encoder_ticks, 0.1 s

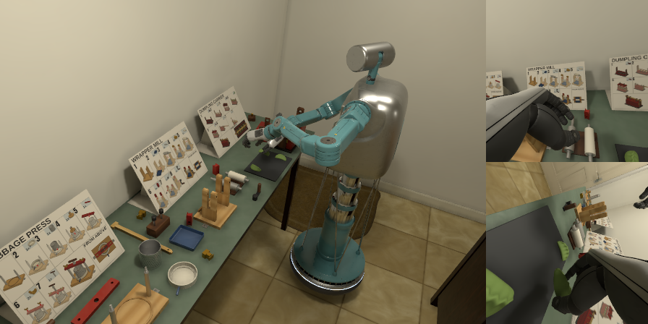R joints 43 12 -70 85 20 -47 -19, 488 52 63, 52 -10 -85, 18 98 0, 22, tips 15 21 125, 15 72 125, 7 44 69. L joints 39 89 -45 128 50 -48 94, 450 346 276, 24 -43 -87, -87 -50 0, 22, tips 15 -28 124, 21 -65 125, 4 -65 125. Torso joints 403. Base. Camera -105 1714 1175, 33 -76 -56, -89 -44 7
2535,2181,1256,3018,2280,1517,1833,22,15,21,125,15,72,125,7,44,69,2496,3064,1536,3509,2616,1498,3120,22,15,-28,124,21,-65,125,4,-65,125,403,0,0,2048

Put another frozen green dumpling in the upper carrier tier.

2582,2250,1273,3099,2371,1473,1799,7,16,25,123,16,68,125,7,44,69,2496,3064,1536,3509,2616,1498,3120,22,15,-29,124,21,-65,125,4,-65,125,403,0,0,2048
